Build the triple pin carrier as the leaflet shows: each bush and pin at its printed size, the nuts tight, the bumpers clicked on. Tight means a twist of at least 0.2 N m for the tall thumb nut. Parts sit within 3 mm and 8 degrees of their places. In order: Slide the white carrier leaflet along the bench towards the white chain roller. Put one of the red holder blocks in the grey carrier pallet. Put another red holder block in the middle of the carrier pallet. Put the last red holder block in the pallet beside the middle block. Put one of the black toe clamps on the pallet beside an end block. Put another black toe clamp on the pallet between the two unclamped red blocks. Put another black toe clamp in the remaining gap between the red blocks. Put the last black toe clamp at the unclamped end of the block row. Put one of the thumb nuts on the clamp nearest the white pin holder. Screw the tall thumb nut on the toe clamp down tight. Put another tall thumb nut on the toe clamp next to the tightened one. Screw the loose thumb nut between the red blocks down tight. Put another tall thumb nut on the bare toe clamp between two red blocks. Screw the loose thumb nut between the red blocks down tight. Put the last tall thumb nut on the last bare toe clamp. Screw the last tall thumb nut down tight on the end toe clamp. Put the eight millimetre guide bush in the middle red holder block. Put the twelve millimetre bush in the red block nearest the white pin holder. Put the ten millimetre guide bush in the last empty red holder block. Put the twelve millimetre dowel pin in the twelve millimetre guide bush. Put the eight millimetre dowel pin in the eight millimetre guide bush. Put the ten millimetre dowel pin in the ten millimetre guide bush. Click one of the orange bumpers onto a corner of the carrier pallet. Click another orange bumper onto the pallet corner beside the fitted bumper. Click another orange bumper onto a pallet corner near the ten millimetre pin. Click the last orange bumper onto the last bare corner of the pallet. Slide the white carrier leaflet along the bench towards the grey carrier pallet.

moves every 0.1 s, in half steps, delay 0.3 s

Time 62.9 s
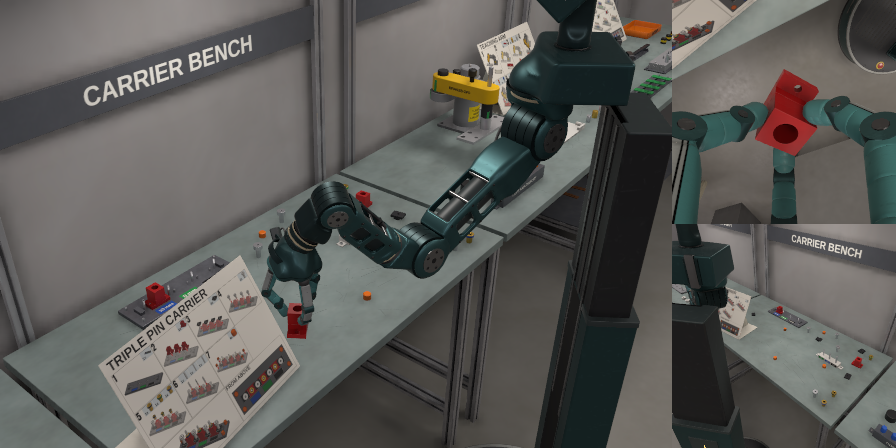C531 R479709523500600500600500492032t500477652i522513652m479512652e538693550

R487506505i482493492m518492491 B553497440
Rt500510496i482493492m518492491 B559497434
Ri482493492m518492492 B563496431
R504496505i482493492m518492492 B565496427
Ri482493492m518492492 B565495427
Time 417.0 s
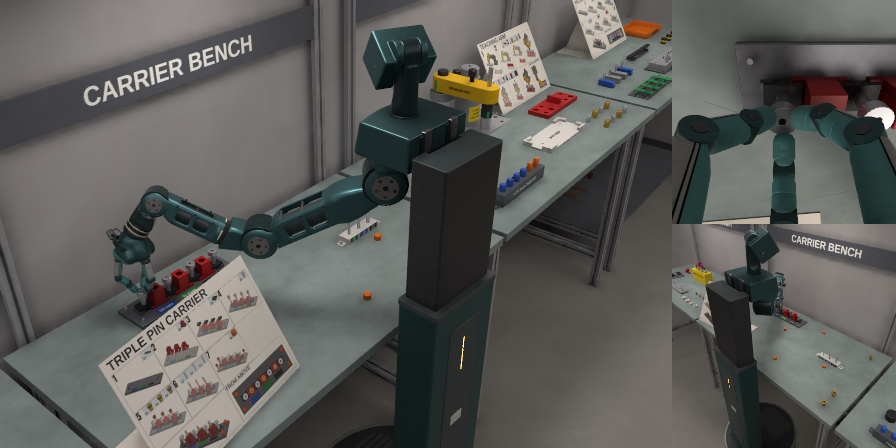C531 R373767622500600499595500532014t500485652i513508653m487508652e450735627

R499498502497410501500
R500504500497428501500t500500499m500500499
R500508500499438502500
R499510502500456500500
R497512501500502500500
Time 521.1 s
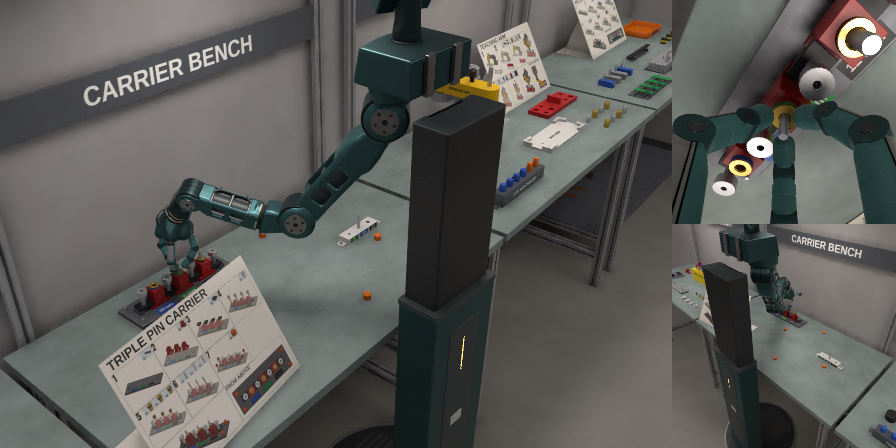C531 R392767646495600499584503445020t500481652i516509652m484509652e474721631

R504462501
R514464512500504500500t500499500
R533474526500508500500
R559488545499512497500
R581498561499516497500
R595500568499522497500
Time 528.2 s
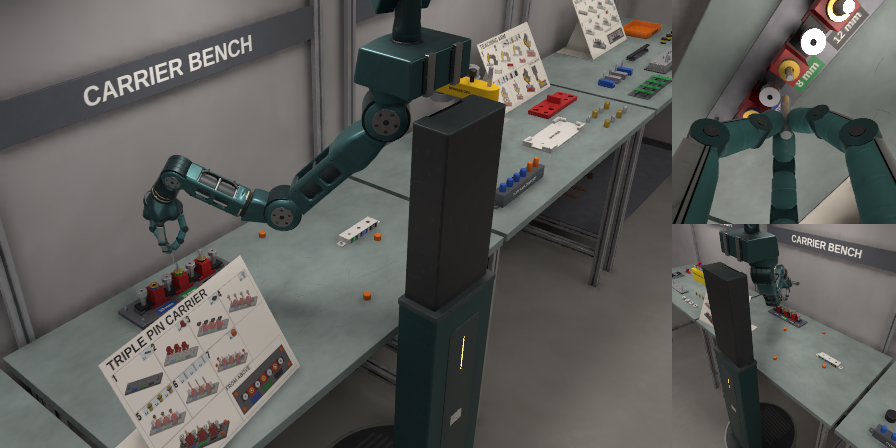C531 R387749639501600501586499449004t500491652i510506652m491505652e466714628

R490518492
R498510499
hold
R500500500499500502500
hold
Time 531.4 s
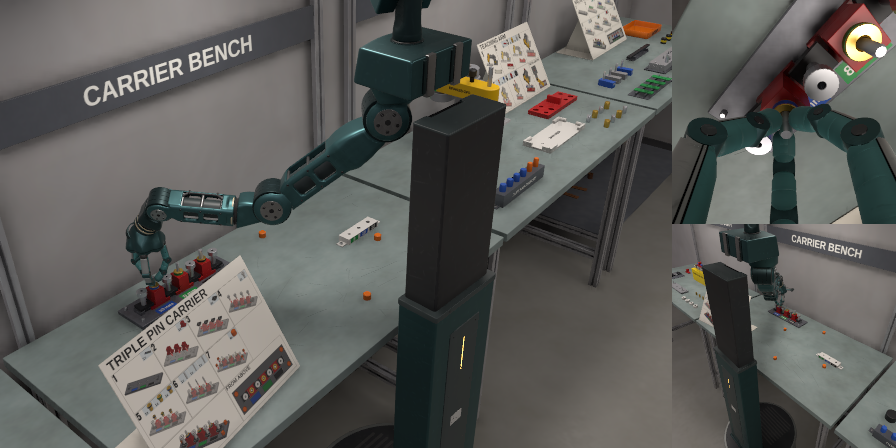C531 R379767630501600498589498454008t500489652i512507652m489506652e460708625

Ri503502501
Rt500498501
hold
hold
R501480503t500494500i504503500m495503500
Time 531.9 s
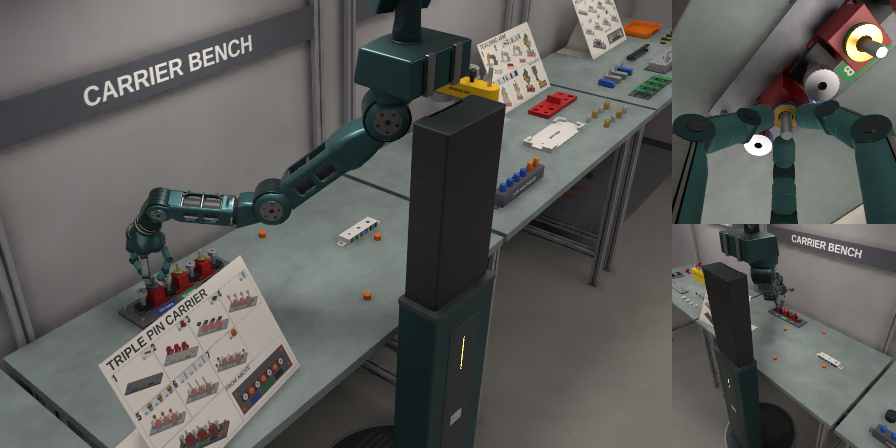C531 R379767630501600498589498454021t500481652i517510653m484509652e460708625

R506462507t500493500i506503500m493504500
R520466519498502499500t500494500
R540478535498506499500
R562490555500510500500
R581496571501514498500
R594500578501516498500
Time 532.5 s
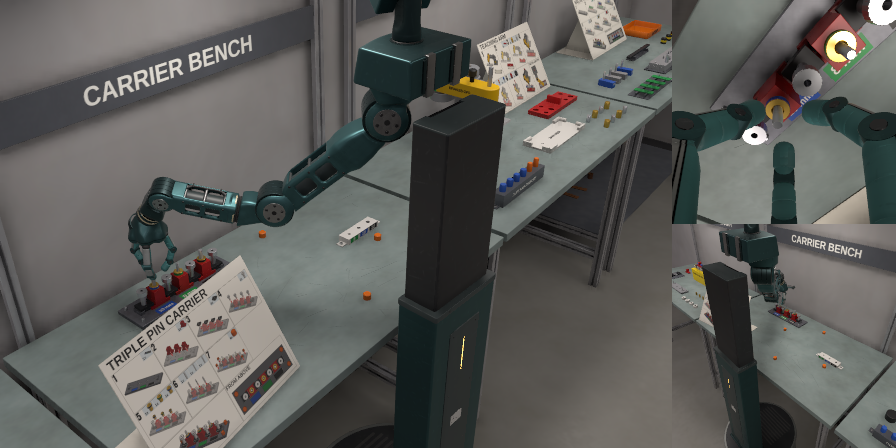C531 R382760633501600497588498453035t500474653i522513653m478513652e461710626

R598500578501518498500
R601502577501520498500
R601502575501520498500
R605500572501522498500
R607500571501524498500
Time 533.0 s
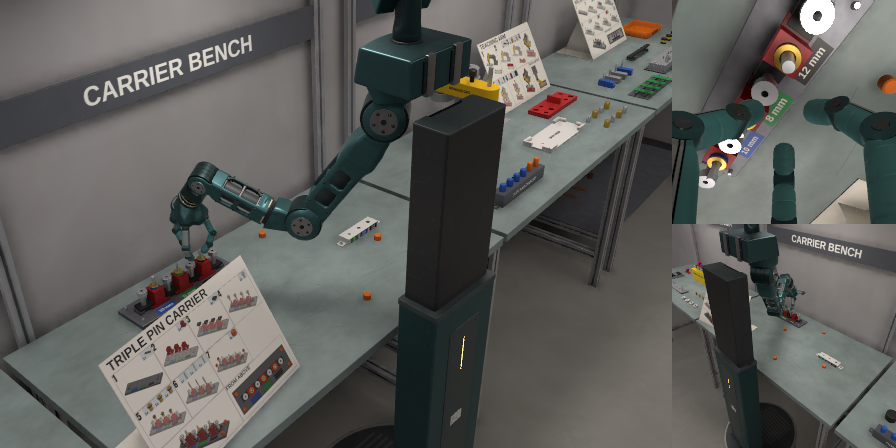C531 R405759653500600498580498440036t500474653i523513653m477513652e478724633

R608502569501524496500
R609502567501526496500
R610500564501530498500
R611500562503530499500
R613502558503532497500
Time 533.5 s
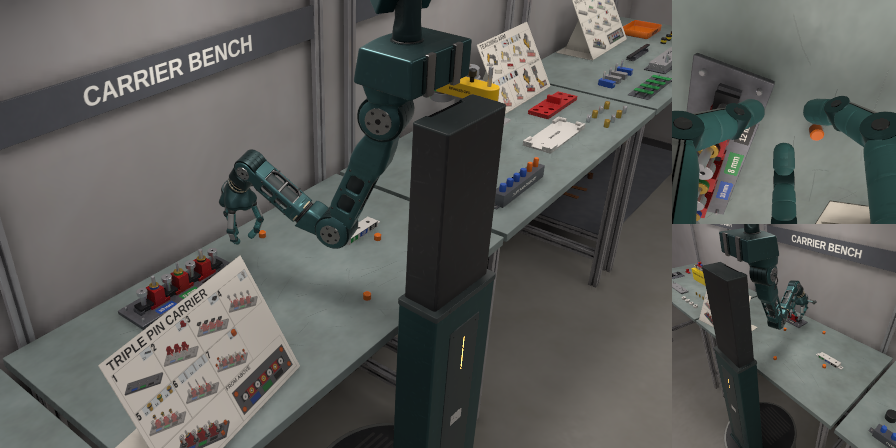C531 R434759672500600498566498425036t500474653i523513653m477513652e497733637

R613502556501534496500
R614500554501536498500
R617500553501538498500
R617500551501540498500
R618500549501542498500
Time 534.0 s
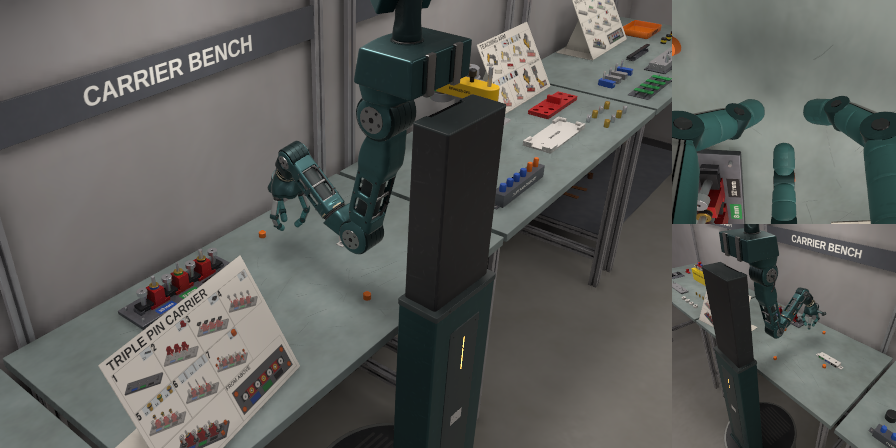C531 R465759688500600499540499408036t500474653i523513653m477513652e513737636

R618502545501542496500
R618506543503542497500
R618522543503542499500
R615542540501540498500
R601564534501534496500
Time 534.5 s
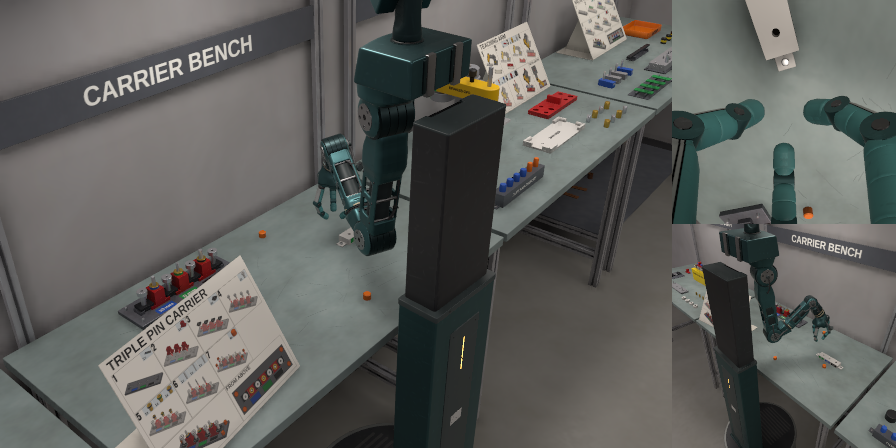C531 R498759701500600499502499400036t500474653i523513653m477513652e521738634

R580576526501526496500
R548564515501516498500
R523542507503508499500
R507522503
R502508501501502498500
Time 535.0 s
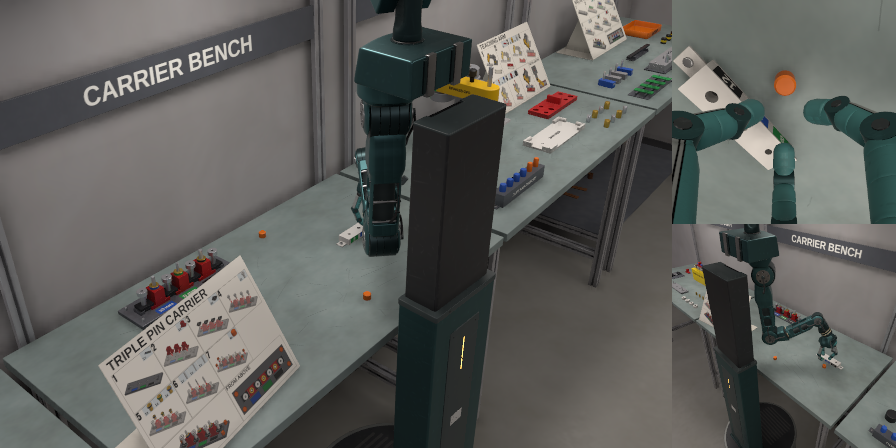C531 R524774710500600499472499404036t500474653i523513653m477513652e525738632

hold
hold
R501510503
R503520503502500501500t500503500i497498500m502499500
R504528501t500505500i495497500m504498500
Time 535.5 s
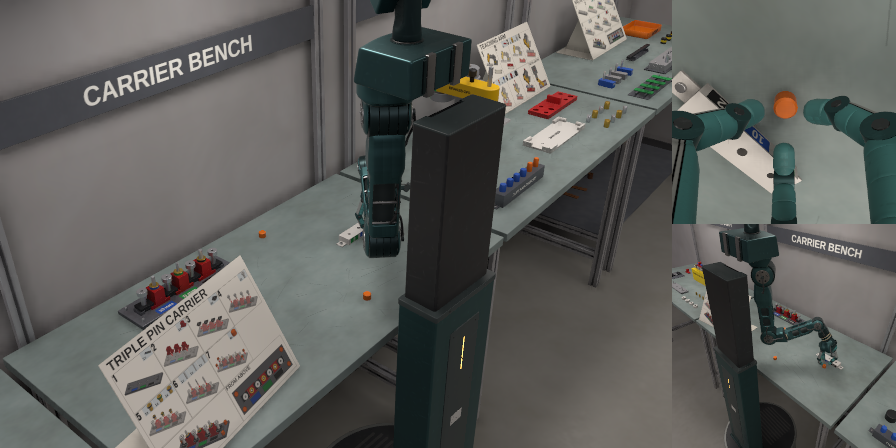C531 R526778710500600500469500405036t500474653i523513653m477513652e525738630

R502528501t500505500
R500518500t500505500i495497500m504498500
R498508499t500505500i495497500m504498500
Rt500505500i495497500m504498500
R500500500t500505500i495497500m504498500
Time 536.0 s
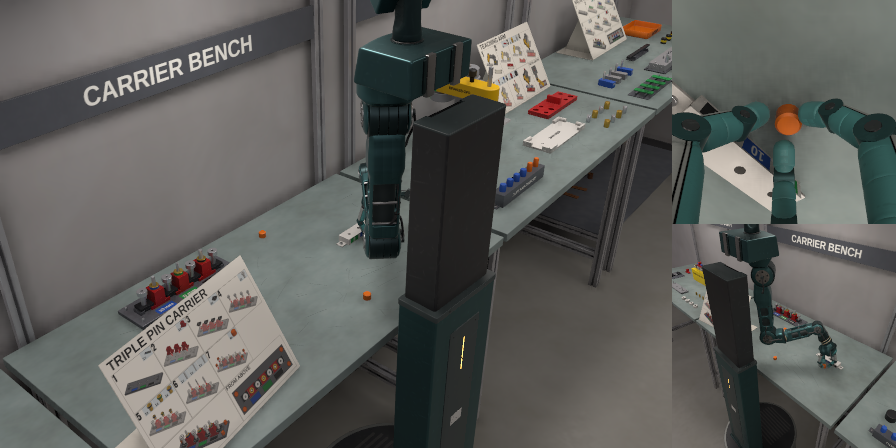C531 R527783711500600500469500405027t500479653i518511653m480511652e525738629

Rt500503500i499500500m501500500
Rt500505497i493496496m506496497
R500498500t500509495i487492492m513493493
R500480500t500513493i482490489m517490490
R496458499500498500500t500512494
R483438493500494500500
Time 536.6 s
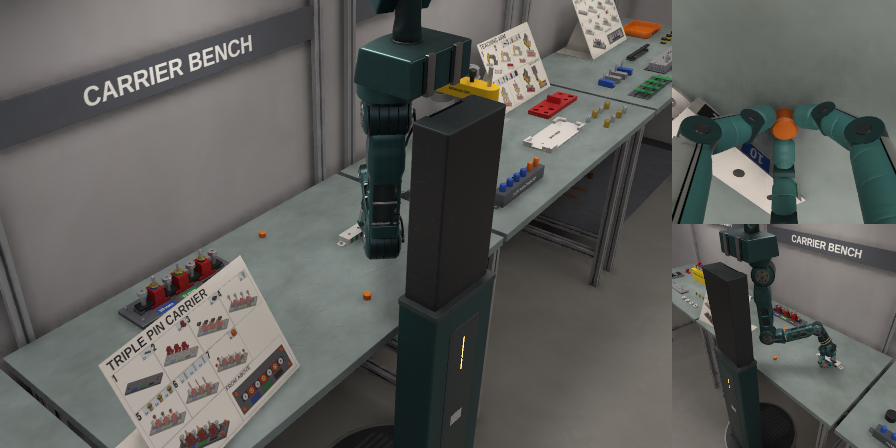C531 R526784711500600501469501405018t500484653i515508653m483510653e525738629

R462430487500490500500
R434446476498482499500
R409472468498474499500
R393490461499470502500
R383498458499466502500
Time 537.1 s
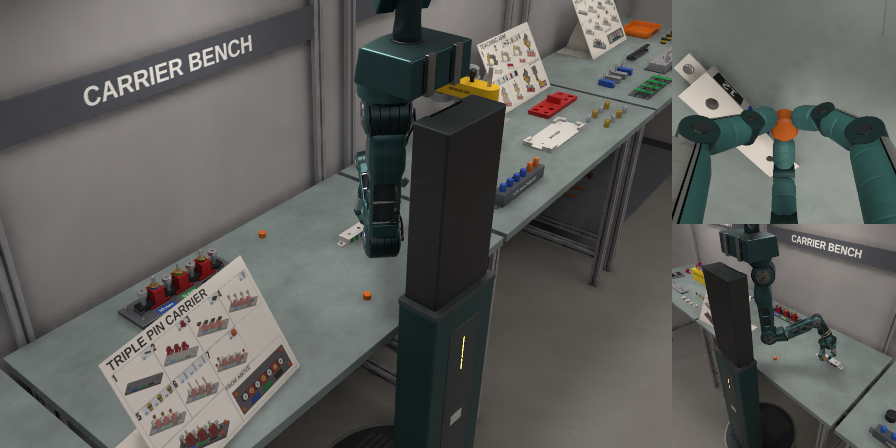C531 R522772709500600501473501404016t500485652i513508652m484509652e525738631

R380500454497464501500
R380502454497464501500
R380502456499466502500
R380502454499466502500
R381502452499468502500
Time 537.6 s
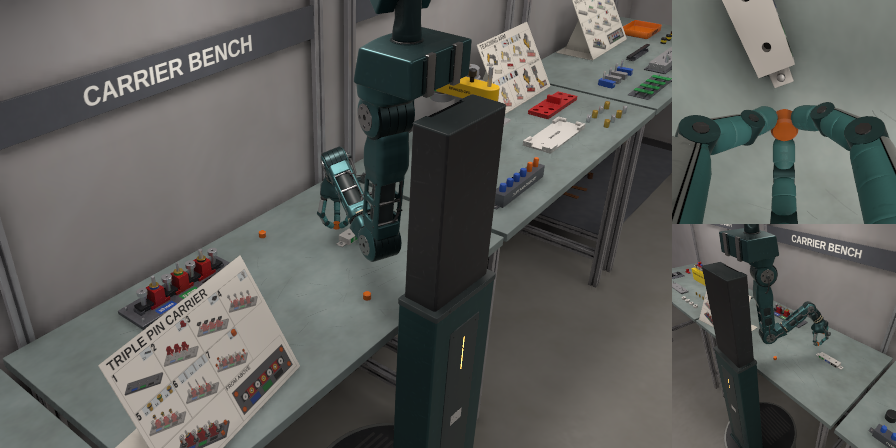C531 R493767699501600501502501400016t500485652i513508652m484509652e523738629

R381502452499470502500
R381502452499472502500
R381500452499474502500
R381500452499478502500
R386502452499480502500
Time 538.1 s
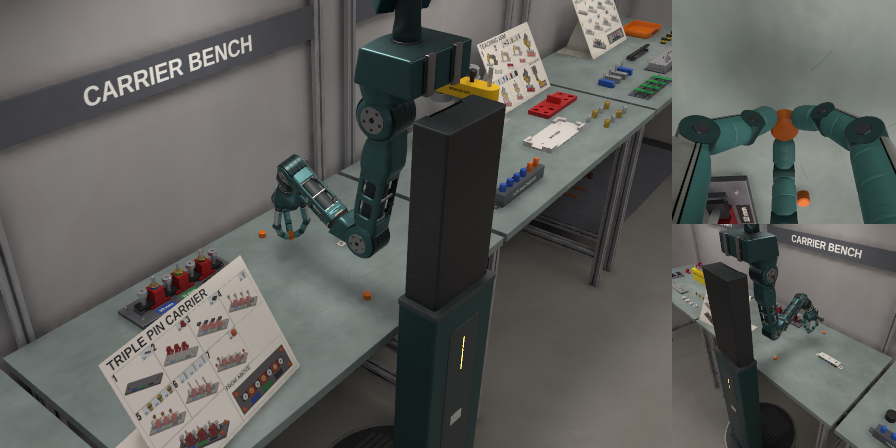C531 R458768684501600501535501406016t500485652i513508652m484509652e512737634

R401506456499484502500
R419510465499488502500
R448520479499492502500
R474528490
R491520496
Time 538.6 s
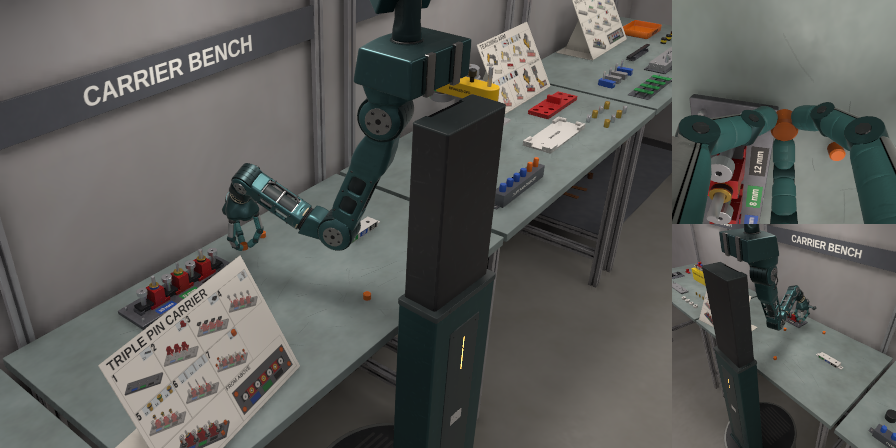C531 R430768673501600501551501414016t500485652i513508652m484509652e497733636

hold
R502502501499500502500i483492490m516491491
hold
R500500500
Ri483492490m516492491
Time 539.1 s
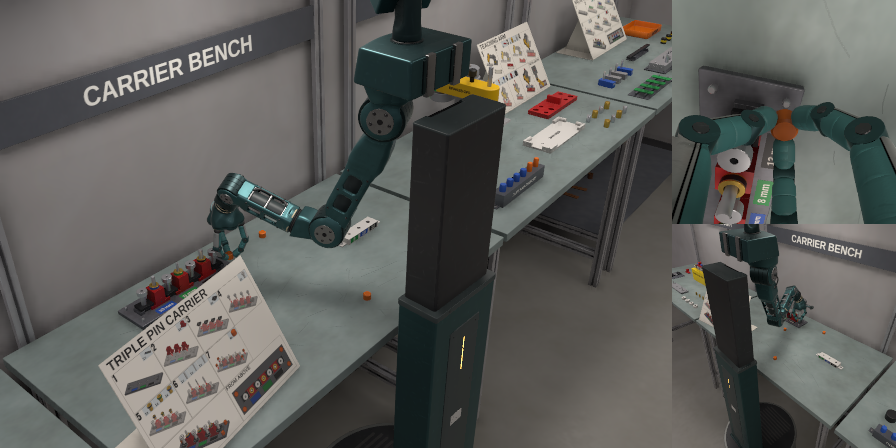C531 R422773670500600501554501416016t500485652i513508652m484509652e493732636

R500502500i483492490m516492491
R502516501i483492490m516492491
R504528501i483492491m516492492
R503526503501500498500i483492491m516492492
R501518503i483492490
R500512500i483492490m516492491
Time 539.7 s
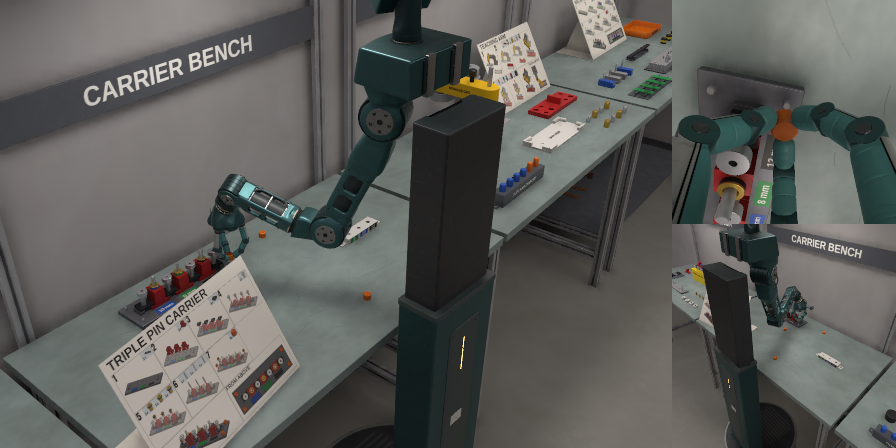C531 R422775670500600501554501416016t500485652i513508652m484509652e494732636

R501512498i483492490m516492491
R500510500i483492490m516492491
R500508500i483492491m516492492
R500506500i483492491m516492492
Ri483492490m516492491
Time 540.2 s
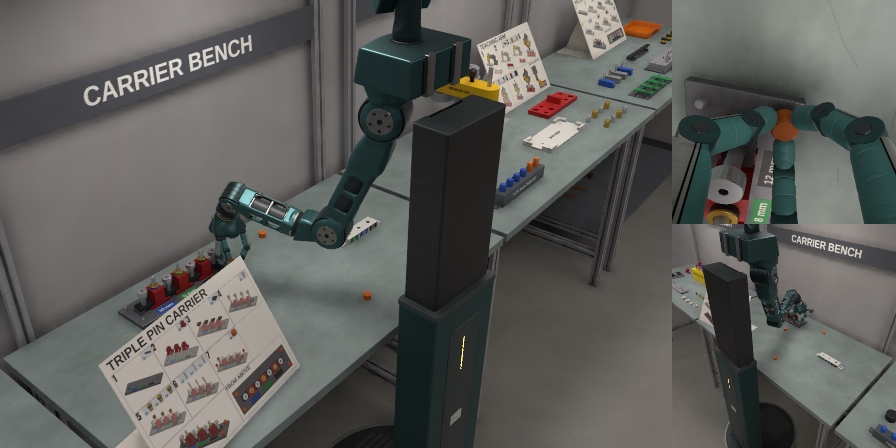C531 R423780670500600501554500416016t500485652i513508652m484509652e495732635

Ri483492490m516492491
Ri483492490m516492491
Rt500512494i482491490m518491491
R500506500t500513493i481491489m518491490
R500512500i480491488m519490489
R502516501i480491489m519490490
R500518500i481491489m518491490
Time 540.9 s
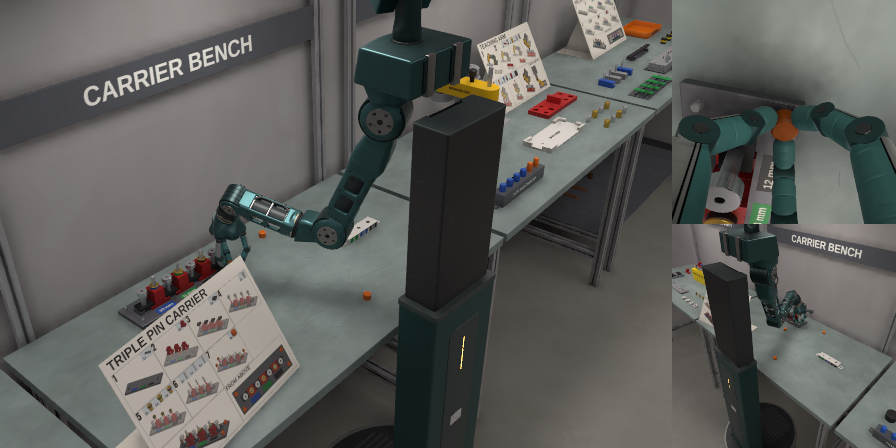C531 R423781670500600501554501416016t500485652i513508652m484509652e495732635

R500522500i481491489m518491490
R500522500i481491489m518491490
hold
hold
R500512500
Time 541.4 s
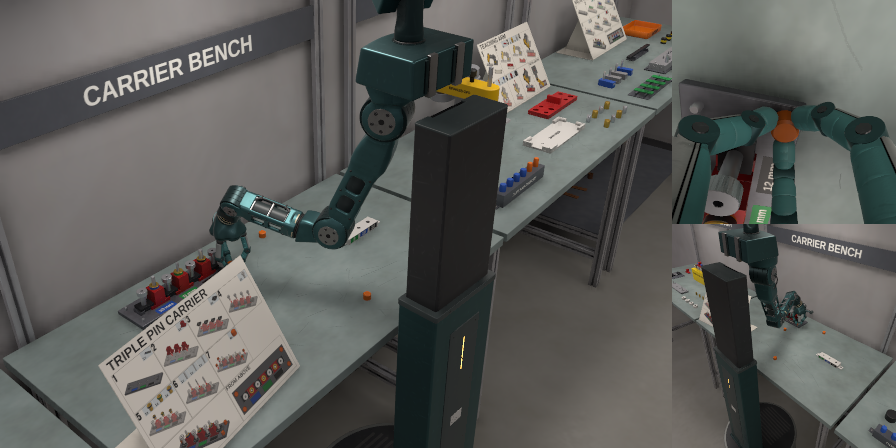C531 R423782670500600501555501416015t500486651i513508652m484509651e495732635

R500506500
R500500500
R500494500
R500492500
R500492500
hold
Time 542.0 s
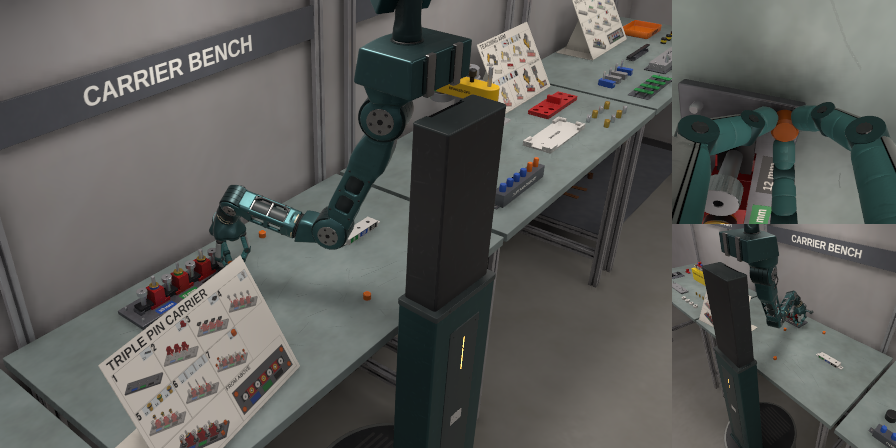C531 R423781670500600501554500416016t500485651i513508652m484509651e495732635

R499492502
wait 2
R500496500t500507497i490494495m509494496
R500498500t500499500i499500500m501500500
Ri501500500m499500500
Rt500499500i501501500m499501500
Rt500498499i501501499m499501499
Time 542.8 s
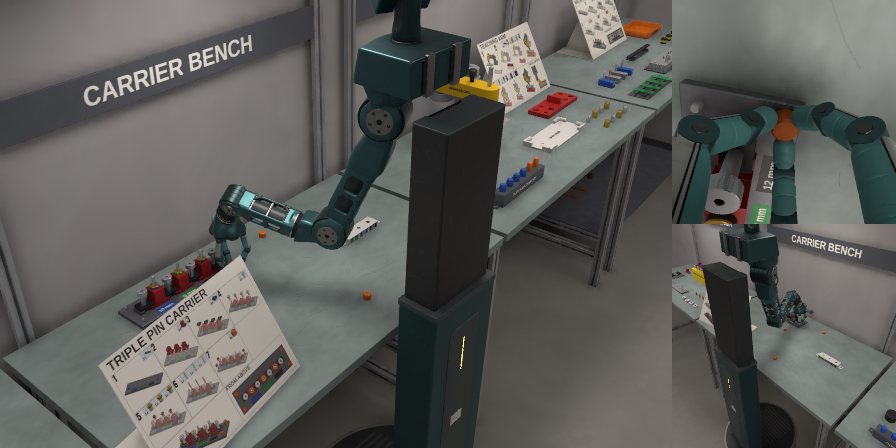C531 R423781670500600501554501416018t500484652i514508653m483510652e495732635

Rt500497500i502501499m498501499
Rt500494500i505503499m496502500
Rt500495501
R503502499t500496501m498501501
Ri501501501m500500501
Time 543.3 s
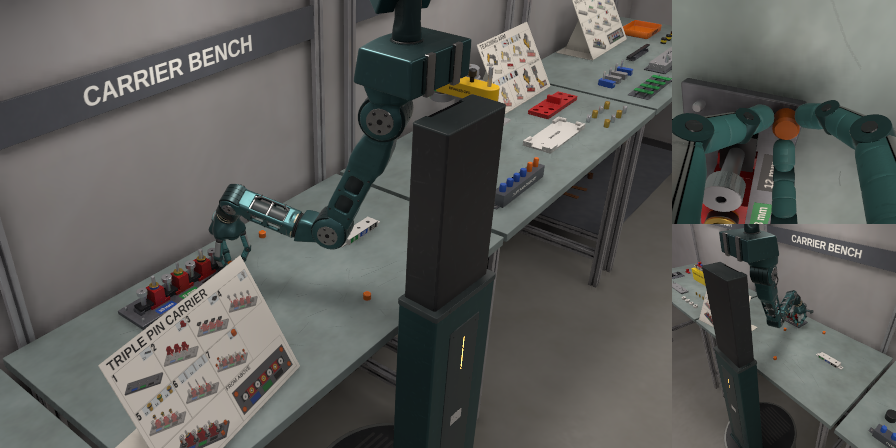C531 R423781670500600501554501416025t500480652i518510652m480511651e495732635

hold
Rt500499500
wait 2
R500480500
R502458501t500498500i502501500m498501500
R503444508500502500500
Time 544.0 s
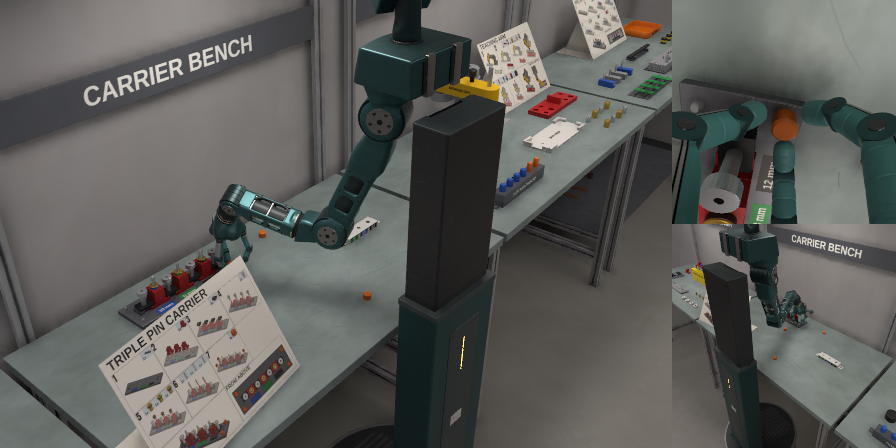C531 R423781670500600501554501416032t500476652i521512653m479512653e495732635

R507442520498506499500
R514460545498512499500
R526484571500520500500
R535496596500528500500
R540498611500530500500
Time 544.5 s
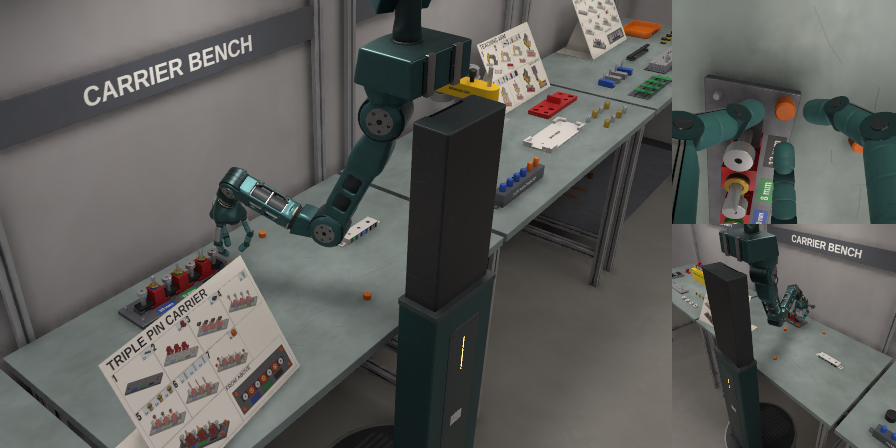C531 R425768675500600500550500414036t500474652i523513653m477513653e493731638

R542502616500530500500
R542510611500530500500
R536528594502524501500
R526546571503518499500
R516544541503510499500
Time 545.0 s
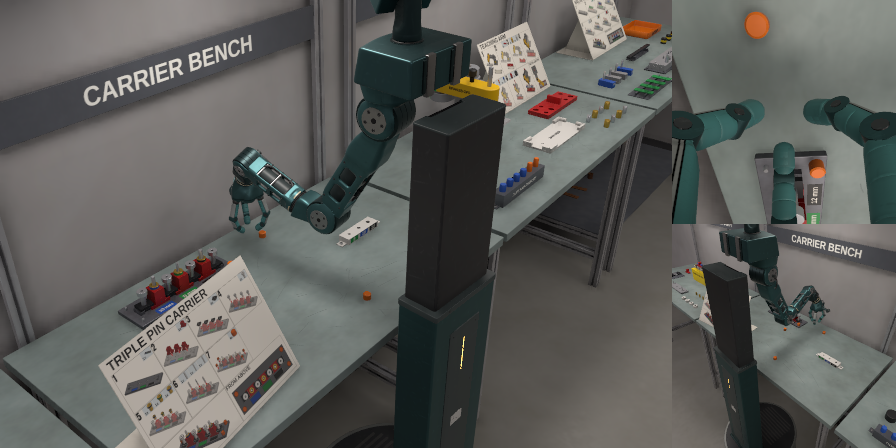C531 R436769704500600499525499403036t500474653i523513653m477513653e492728650

R506530517502504501500
R501516503
hold
hold
R500500500
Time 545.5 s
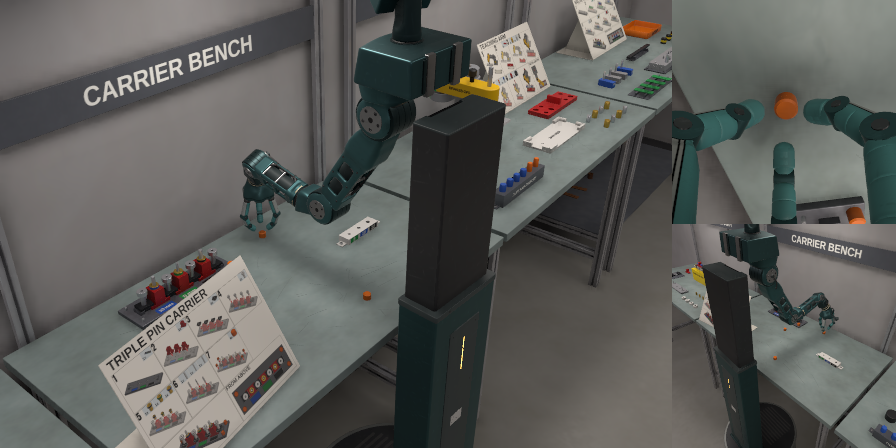C531 R440778715500600500516500401036t500474653i523513653m477513653e492726655

hold
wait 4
R499510502
R499520502t500503500i497498500m503498500
R501526503t500505500i495497500m505497500
R500526500t500505500
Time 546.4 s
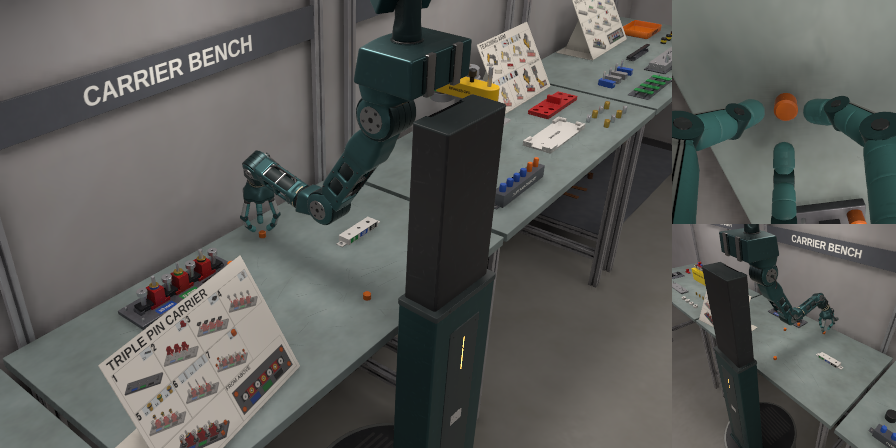C531 R439778715500600500516500401036t500474653i523513653m477513653e492726654

R501516498t500505500i495497500m505497500
Rt500505500i495497500m505497500
R500500500t500505500i495497500m505497500
Rt500505500i495497500m505497500
Rt500503498i495497497m505497497
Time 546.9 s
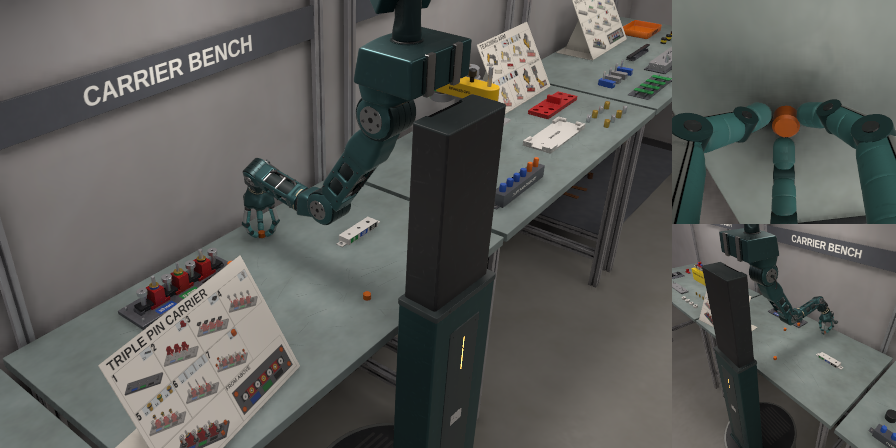C531 R440784715500600500516500401023t500480653i517510653m483510653e492727654

Rt500507496i489494493m511494493
R500498500t500512493i483490489m517490489
R500480500t500513494
R497458497
R484438485
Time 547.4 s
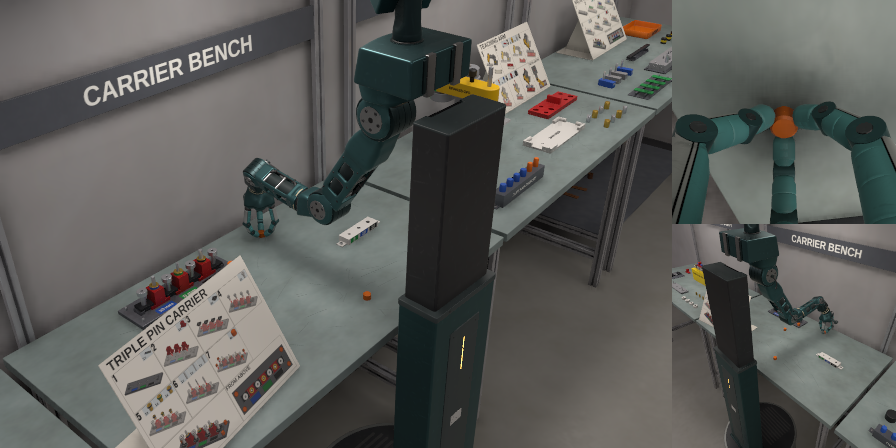C531 R439784715500600500516500401017t500483652i514508652m485508652e492727654

R471428469
R451446446
R430472427
R418488415
R415496410
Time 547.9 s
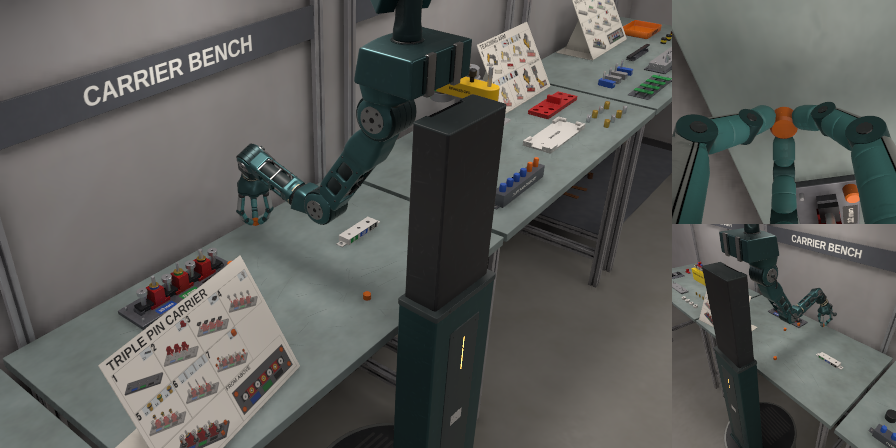C531 R433769708500600500516500401016t500483652i514508652m486508652e488725653

R422502415
R434506428
R454518449
R471528469
R488524487
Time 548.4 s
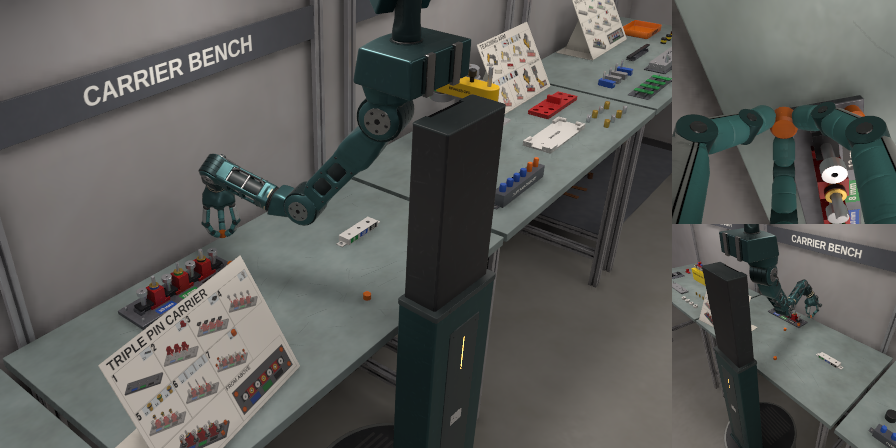C531 R412768685500600500516500401016t500483652i514508652m486508652e476720645

R496510499499502502500
hold
R500500500500500500500
hold
hold
